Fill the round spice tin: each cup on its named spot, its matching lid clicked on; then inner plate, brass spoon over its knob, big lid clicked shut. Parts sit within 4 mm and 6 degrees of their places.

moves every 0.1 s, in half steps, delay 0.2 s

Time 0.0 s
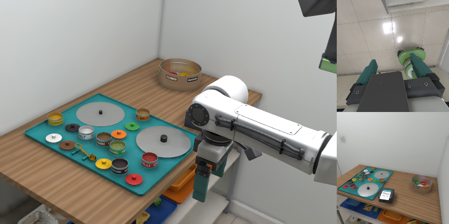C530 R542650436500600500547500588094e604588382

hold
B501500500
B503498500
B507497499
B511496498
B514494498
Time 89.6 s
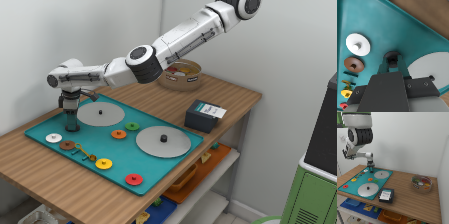C530 R432715585500600500491500600018e497626544

hold
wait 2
R504482502
R506462505
R520438518
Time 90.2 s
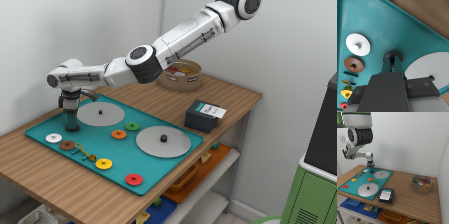C530 R432715585500600500491500600012e497625544

R536428535
R554432555e501478474
R566446565e498484486
R574462573e499494497
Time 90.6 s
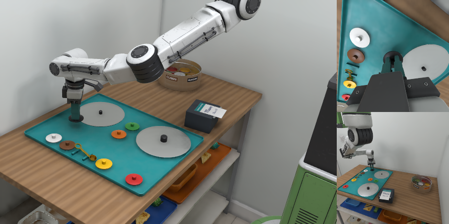C530 R437702590500600500491500600012e498621537

R577472575e498504508
R578482578e495510515
R578486578e493514523
R578490578e492516531
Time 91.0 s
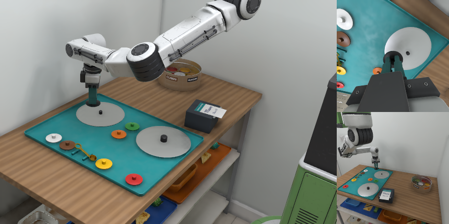C530 R452694605500600500491500600012e498621538

R578494578e491516538
R577498579e488520543
R580498578e489522550
R580500578e489522555
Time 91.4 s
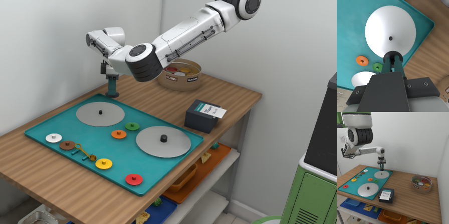C530 R469693621500600500491500600012e496624545

R578500578
R578500578
R576498577
R578500578e494520577
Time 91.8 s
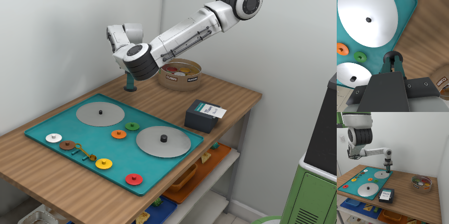C530 R485693638500600500491500600012e494630558

R578500578e495516580
R577498579
R576498577
R578500578
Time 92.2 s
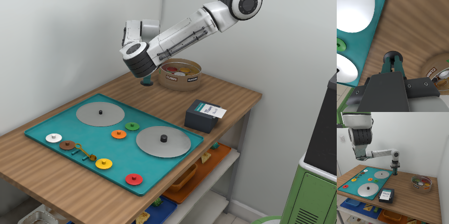C530 R502693654500600500491500600012e493634574

R578500578e511512592
R578500578e515506594
R576500577e521506595
R578498578e528504594
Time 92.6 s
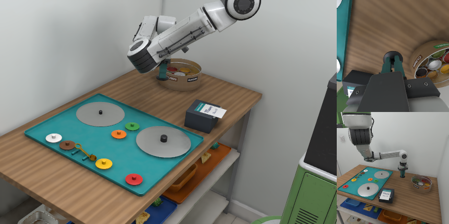C530 R518693671500600500491500600012e496637594

R578498578e533502593
R576498577e536498591
R572500572e539496585
R557500556e532494567
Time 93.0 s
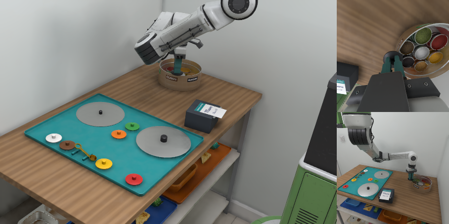C530 R534693687500600500491500600012e503637613

R537500538
R517498519
hold
hold
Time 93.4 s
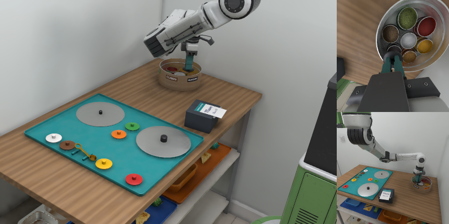C530 R545693698500600500491500600012e508636624

hold
R501500498
hold
R501500498
R501500498
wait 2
R498514499
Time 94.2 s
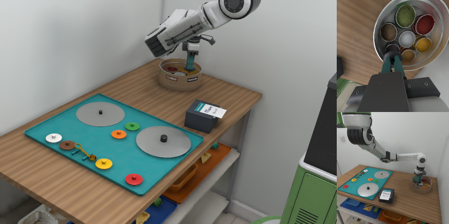C530 R545693698500600500491500600012e508636623

R498530499
R498546499
R498550499
R501546498
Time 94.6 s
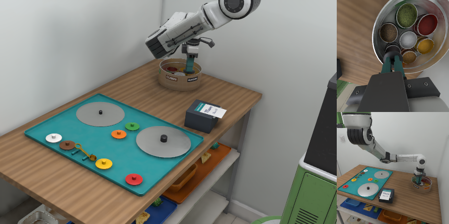C530 R545698698500600500491500600012e509638622

R500536500
R500528500e504504502
R502520501
R500516500
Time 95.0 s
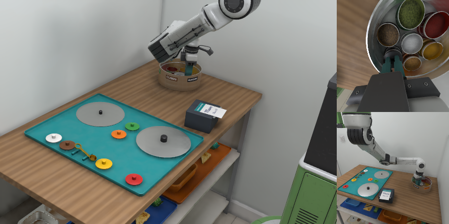C530 R545707698500600500491500600012e512641622

R501518498
R501520498
hold
hold
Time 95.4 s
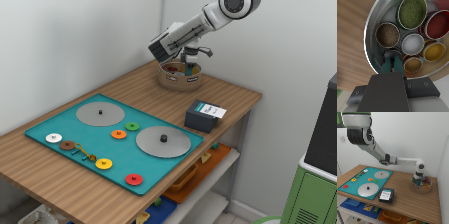C530 R545708698500600500491500600013e512641622

hold
R501510498
R501504498499500502512
R501502498
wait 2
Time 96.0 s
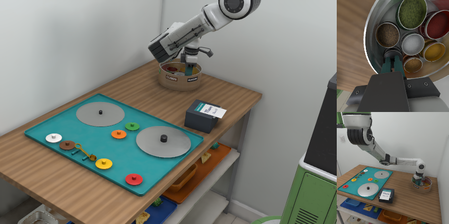C530 R545708698500600500491500600014e512641622

hold
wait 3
R500484500
R499462497500500500508
R493438488
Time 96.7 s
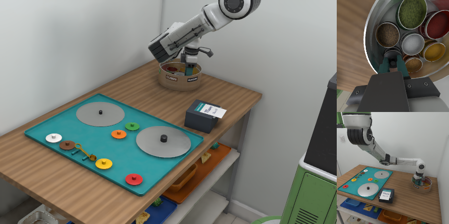C530 R545707698500600500491500600025e512641622

R483430470e467480477
R465450443e459490447
R451480417e461504415
R445498402e466512395
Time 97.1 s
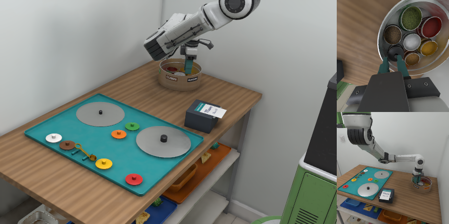C530 R541695691500600501491499600032e505638616

R444500400e471506390
R444502400e475502390
R442502399e478494389
R444502400e483490388
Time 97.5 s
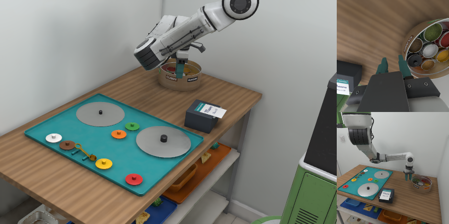C530 R529694671500600501491499600032e499639593

R444500400e489484388
R444500400e494478388
R441500401e497472390
R441500401498500499500e504468391
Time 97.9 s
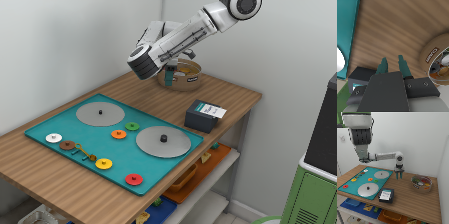C530 R518694650500600501491499600032e496636570

R443500402e511464394
R445500402e516462397
R443500402e521460401
R444500400e527458407
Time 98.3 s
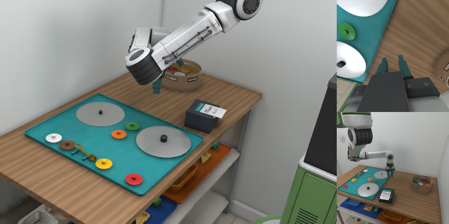C530 R505694629500600500491500600032e498629547

R443502402e531458413
R445504402e536460420
R445506402e537462427
R445510402e538464436
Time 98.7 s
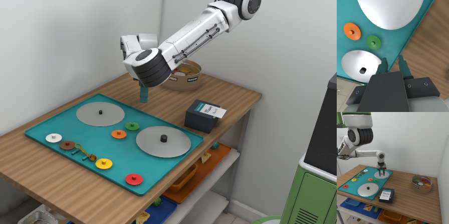C530 R494695609500600500491500600032e505620528

R444516404
R446524405
R451532412
R465534439
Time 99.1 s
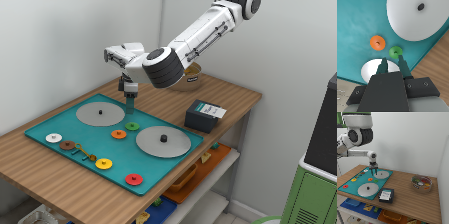C530 R482698588500600500491500600032e513614516

R480532468
R493522488
hold
hold
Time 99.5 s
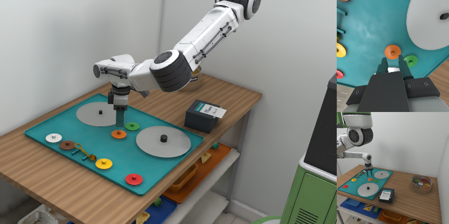C530 R477705579500600500491500600032e517615514

hold
hold
hold
R501498503
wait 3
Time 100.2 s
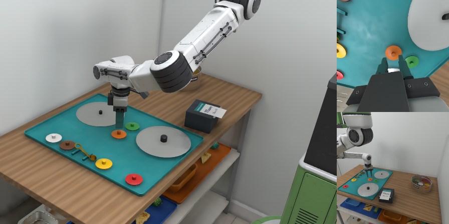C530 R477705579500600500491500600032e517616514

R499510502
R498524504
R498538504e496516513
R499544502
R498536499
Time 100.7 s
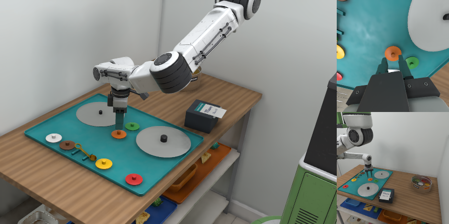C530 R477708580500600500491500600032e516618515

R500524500
R500510500
hold
hold
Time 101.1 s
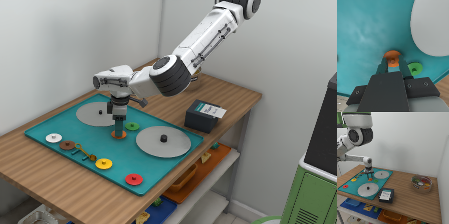C530 R476715580500600500491500600032e516621517

R500498500500500500475
hold
R500500500
hold
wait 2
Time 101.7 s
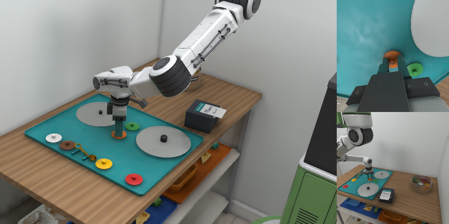C530 R476715580500600500491500600018e517621517

hold
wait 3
R501482503
R505460509
R516438526
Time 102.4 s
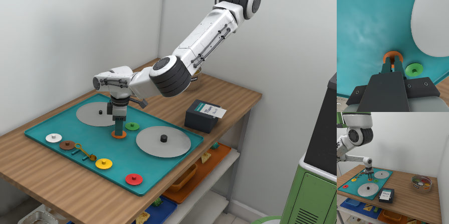C530 R476715580500600500491500600012e516620517

R528426547e478472500
R540432570
R547446582
R553462592
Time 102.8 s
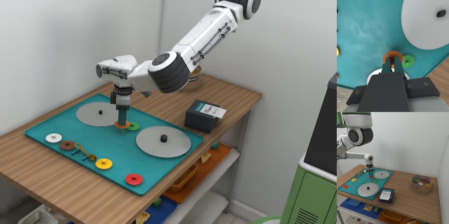C530 R480702587500600500491500600012e513616517

R554474595
R553482597e456528568
R555486598e456530577
R557492598e462534584
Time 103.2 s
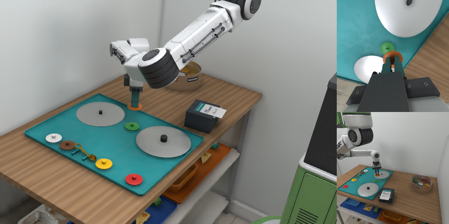C530 R491694606500600500491500600012e504620528

R557496598e469538592
R557498598e474540596
R555498598e478538601
R556500596e485536604
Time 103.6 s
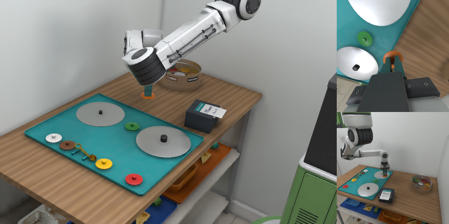C530 R503693627500600500491500600012e497628547

R555500598e491532607
R557500598e498530610
R555500598e503524610
R555500598e509520611
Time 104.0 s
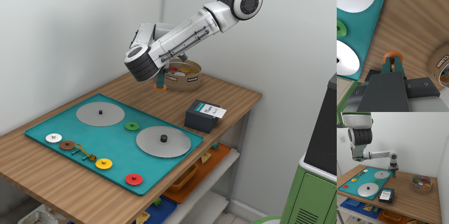C530 R515693648500600500491501600012e495635570

R555498598e513514611
R556498596e519510609
R555500598e524504607
R557500598e528498607
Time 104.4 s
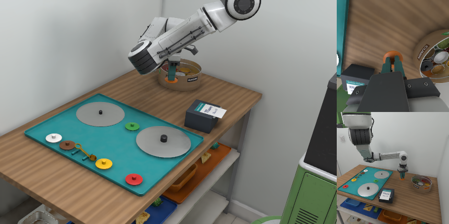C530 R527693668500600499491501600012e498638594

R555498598e531492606
R555498598e535488603
R552498599e541482600
R552500599e546478598
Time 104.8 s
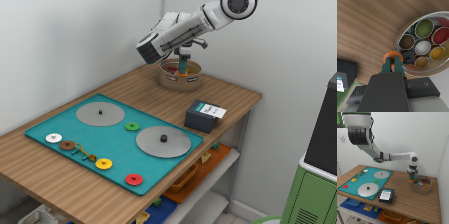C530 R539693688500600499491501600012e504637617

R551500593e548476590
R540498573
R525496550
R510498525
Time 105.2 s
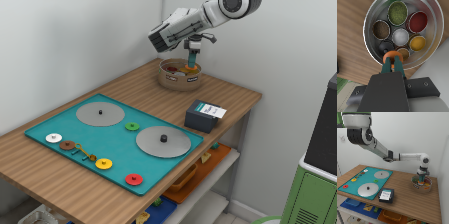C530 R550693708500600499491501600012e514632635

R502498510
hold
hold
hold
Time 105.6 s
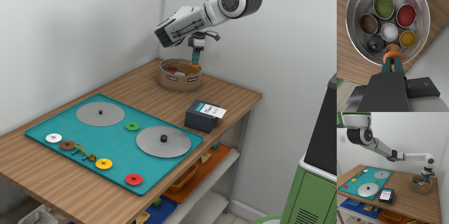C530 R552693713500600500491500600012e516631638

hold
hold
R498500499
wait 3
R501514498
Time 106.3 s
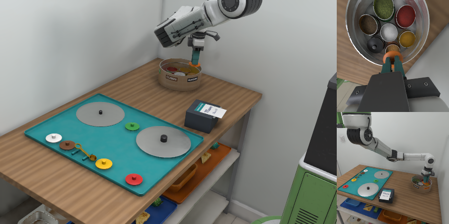C530 R552693713500600500491500600012e516631638

R501530498
R501544498
R501550498
R501546498
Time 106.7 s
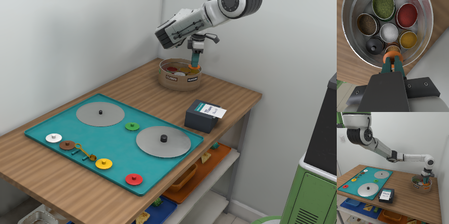C530 R552698713500600500491500600012e517634637

R500536500
R502528501e505502503
R502520501
R500514500
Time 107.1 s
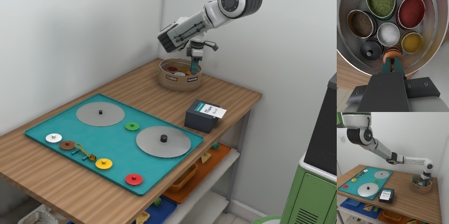C530 R552707712500600500491500600012e520636637

R500518500
hold
R500518500
hold
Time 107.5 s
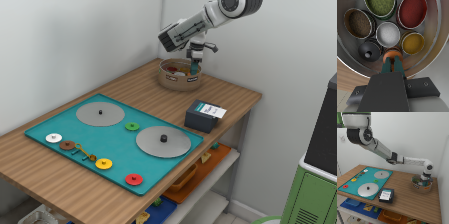C530 R552707713500600500491500600013e520636637

hold
R501508498
R501502498500500500512
R500500500
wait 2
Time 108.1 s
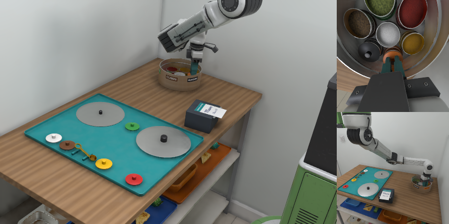C530 R552708713500600500491500600015e520636637

hold
hold
R497482496
R494464490
R477446469
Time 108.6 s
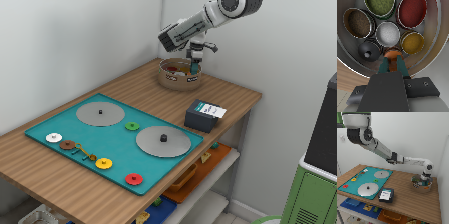C530 R552707713500600500491500600025e520636637

R460442445
R444454427e439502428
R438474417499500502508e442504417
R433488412e451510408
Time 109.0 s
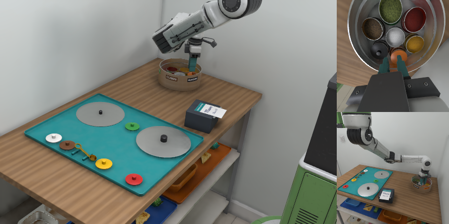C530 R546697705500600500491500600025e510636627

R434496411498500499500e458512402
R432500410e464508400
R432500410e468504400
R434500411e473500398
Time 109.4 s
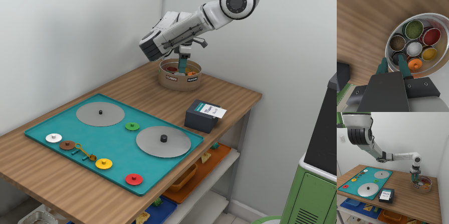C530 R532694687500600501491499600033e501638606

R434500411e478496398
R432498410e482490398
R432500410e486486400
R432500410e491484403
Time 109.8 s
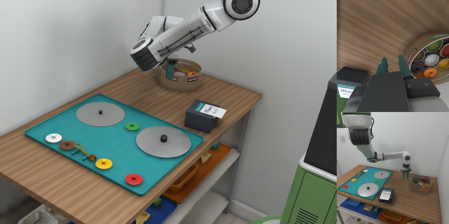C530 R518694668500600501491500600033e496637585

R432500412e495482404
R433500412e500478407
R433500412e504474409
R434498411e509474411
